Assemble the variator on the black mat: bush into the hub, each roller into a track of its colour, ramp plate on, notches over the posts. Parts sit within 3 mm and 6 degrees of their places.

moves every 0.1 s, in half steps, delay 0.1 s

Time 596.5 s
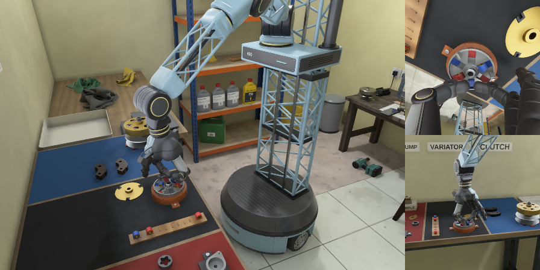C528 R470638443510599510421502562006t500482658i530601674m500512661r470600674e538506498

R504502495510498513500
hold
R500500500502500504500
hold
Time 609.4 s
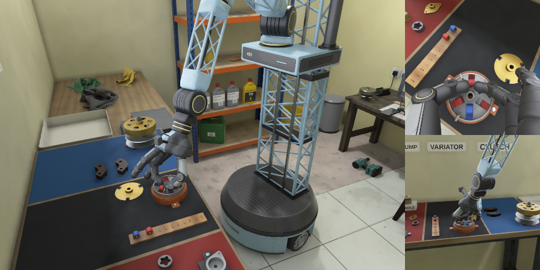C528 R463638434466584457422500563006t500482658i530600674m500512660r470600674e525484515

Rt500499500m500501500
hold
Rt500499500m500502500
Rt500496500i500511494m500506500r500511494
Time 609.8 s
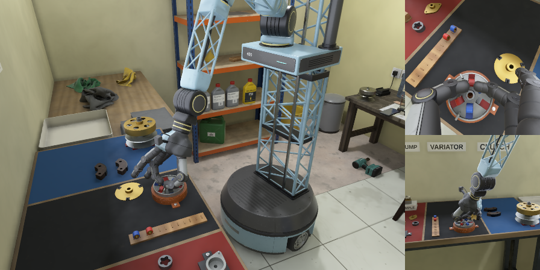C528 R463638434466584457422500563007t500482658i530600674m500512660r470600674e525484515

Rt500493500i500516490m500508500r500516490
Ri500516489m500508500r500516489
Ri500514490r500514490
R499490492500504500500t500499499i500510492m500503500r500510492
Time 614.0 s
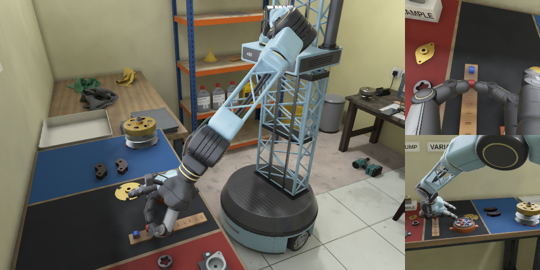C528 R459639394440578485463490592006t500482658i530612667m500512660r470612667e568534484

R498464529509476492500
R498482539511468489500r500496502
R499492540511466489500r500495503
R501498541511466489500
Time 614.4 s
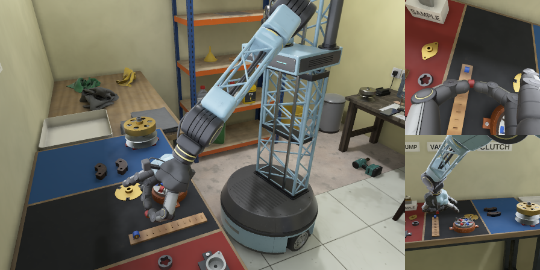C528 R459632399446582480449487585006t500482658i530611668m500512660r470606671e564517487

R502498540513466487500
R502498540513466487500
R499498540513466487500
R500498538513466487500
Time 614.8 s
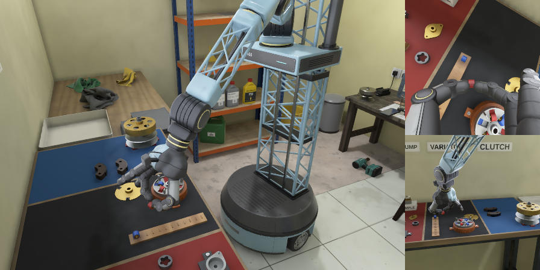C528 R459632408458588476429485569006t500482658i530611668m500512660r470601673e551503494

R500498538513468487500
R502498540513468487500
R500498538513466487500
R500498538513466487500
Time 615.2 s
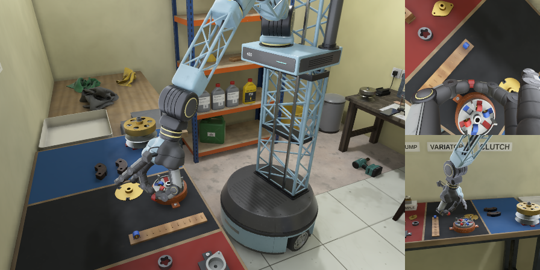C528 R460632416471593476414486548006t500482658i530611668m500512660r470601674e537495502

R500500538513466487500
R503498538511466486500
R503498538511466486500
R503500538513468487500
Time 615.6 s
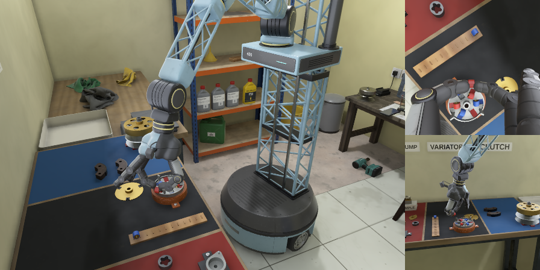C528 R461632423485596479403490524006t500482658i530611668m500512660r470601674e524492511

R504502536513466487500
R506502535513466487500
R503500538513466487500
R504500536511466489500
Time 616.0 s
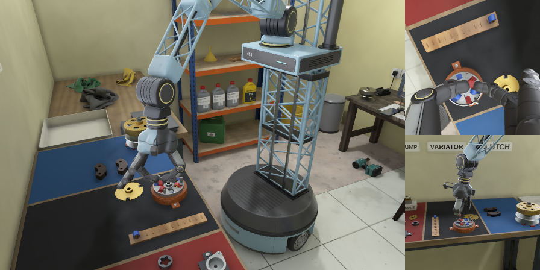C528 R462632431498599485400497499006t500482658i530611668m500512660r470601674e515492517

R507500536511468489500
R506500535513468490500
R504500534513470490500
R506508525510476490500
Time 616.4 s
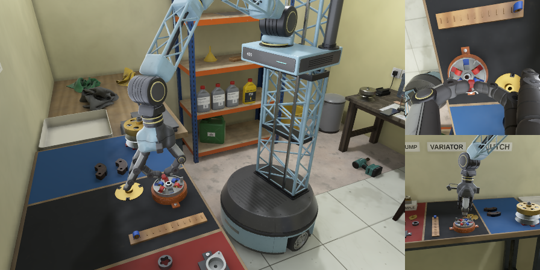C528 R463632439508600494403506476006t500482658i530611668m500512660r470601674e510494521

R504516518506484492500
R503522510504492495500
R500524503
R502516501
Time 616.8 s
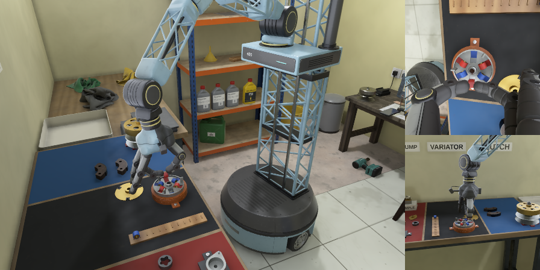C528 R464634443513599501408513464006t500482658i530611668m500512660r470601674e507498521

hold
hold
hold
hold
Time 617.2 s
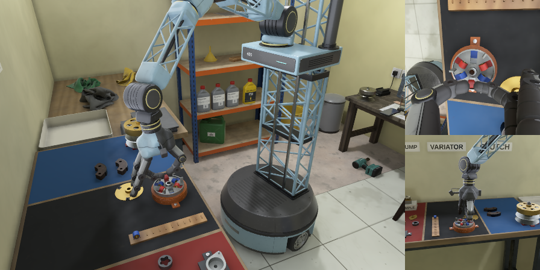C528 R464636443513599501408513464006t500482658i530611668m500512660r470601674e507500521

hold
R500500500
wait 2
R500502500501500498500
R500506500502502497500
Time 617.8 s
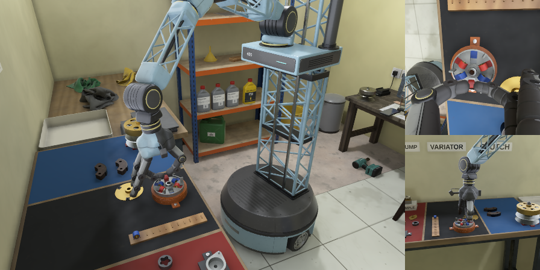C528 R464637443513599501408513464006t500482658i530611668m500512660r470601674e507500521

R500510500
R500510500
R497504500
R496502499498500503500
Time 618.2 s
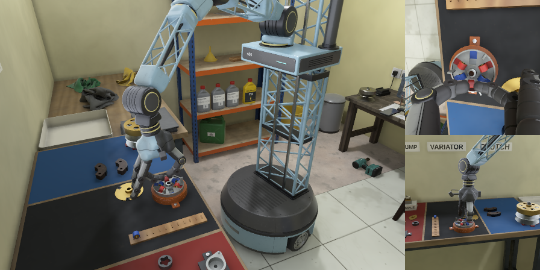C528 R464638443515599502407515465007t500482658i530611668m500512660r470601674e506502520

R497502500494500511500
R503500502494500518500
R506500502494500518500
R506502502495500516500
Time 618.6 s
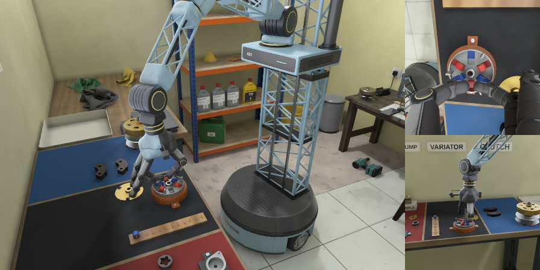C528 R464639443506600499407506465007t500482658i530611668m500512660r470601674e508498520

Rt500503499i500500499m500494497r500499500
hold
hold
hold
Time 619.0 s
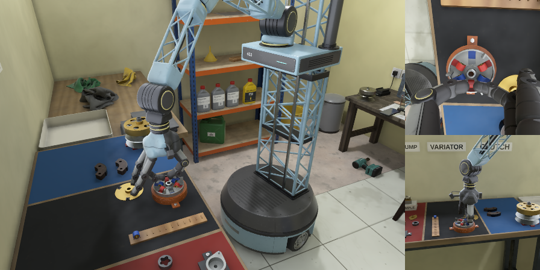C528 R465639443501600497406500465006t500481658i530607671m500511660r470600674e512494519

Rt500502499i500503498m500498498
R499500502t500500499i500502499m500501500
Rt500499500
Rm500501500
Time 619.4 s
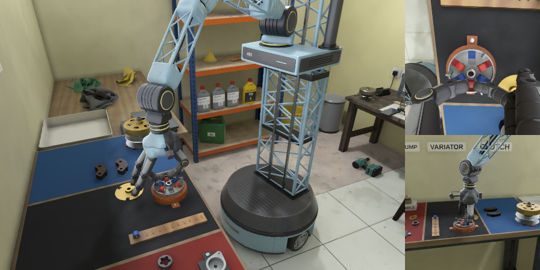C528 R464639443501600497406500465007t500481658i530605672m500511660r470600674e512494519

Rt500498500m500502500
Rt500498500
Rt500495500i500502499m500507500r500502499
Rt500493500i500509493m500512501r500513493
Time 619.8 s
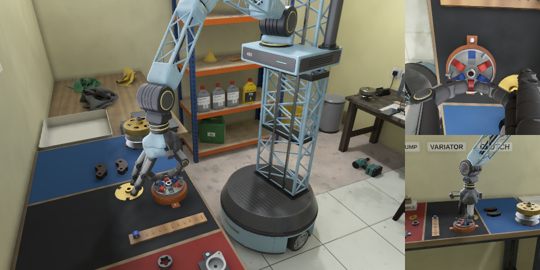C528 R464639443501600497406500465010t500479658i530607671m500513659r470600674e512494519

R500494500t500495500i500507495m500513501r500518489
R500470500i500513490m500510501r500516489
R498450496499504502500i500511492m500503500r500509492
R495456481495518503500t500501500i500507494m500498500r500507494
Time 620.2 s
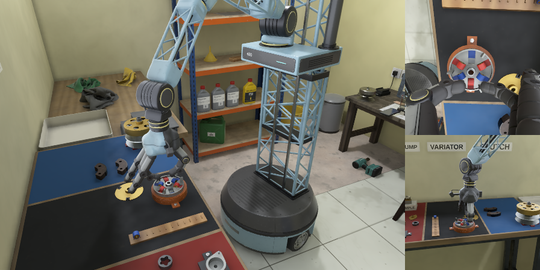C528 R464635443501600497406500465028t500474658i530615666m500526661r470618663e512493519

R490482467491530505500i500505495m500496500r500506495
R488498457489536507500i500506495
R485500458489538507500
R489498459489536507500e521510476
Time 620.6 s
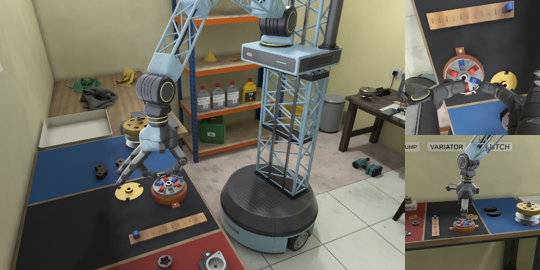C528 R462631436496600491401494486024t500475658i530623658m500523660r470625657e516490518

R486500459491536508500e524512476
R488502457491536508500
R488502457490538510500
R490500457488536509500
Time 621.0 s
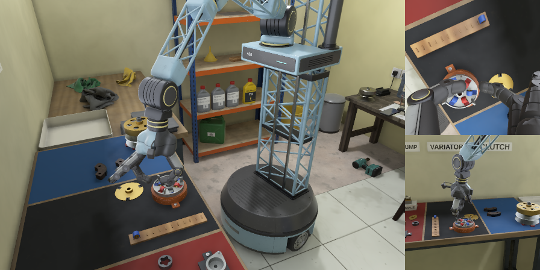C528 R459632427488598487401489513024t500475658i530624657m500523660r470625657e521493512

R490498457488536509500
R489500459491536508500
R490500454491536508500
R492500455488536509500
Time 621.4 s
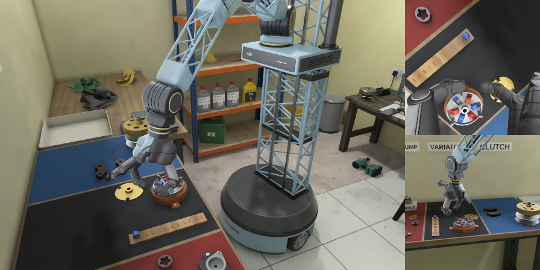C528 R457631418478596484409486539024t500475658i530624657m500523660r470625657e529498505

R490502457488536509500
R490500457490536510500
R492502455491538508500
R491500453490538510500
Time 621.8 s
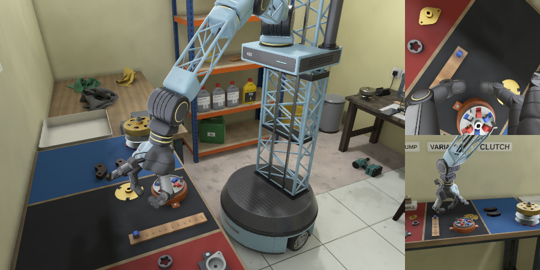C528 R454631409469594484424485563024t500475658i530624657m500523660r470625657e537506498

R490502454490536510500
R492502455490536510500
R490502457489536507500
R492500455489536507500
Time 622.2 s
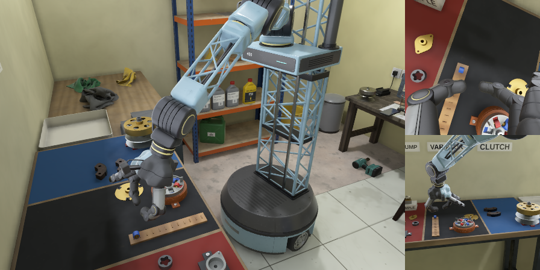C528 R452631399459591488444486582024t500475658i530624657m500523660r470625657e544518492

R492506458491532508500
R496526469492522507500
R498542483496514505500
R497542495
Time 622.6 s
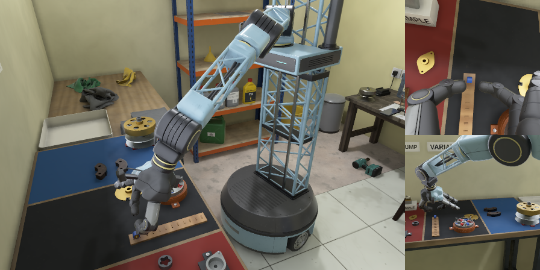C528 R451634392453588491462489592024t500475658i530624657m500523660r470625657e544536490

R497534498
R497518500
hold
R500498500
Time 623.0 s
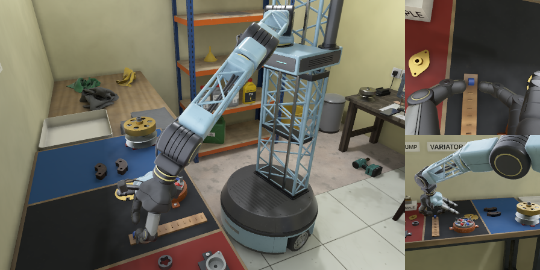C528 R451641391453588492464489593024t500475658i530624657m500523660r470625657e542545491

hold
hold
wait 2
R500506503498500499500t500501500m500497500
R500512503t500504500m500495500
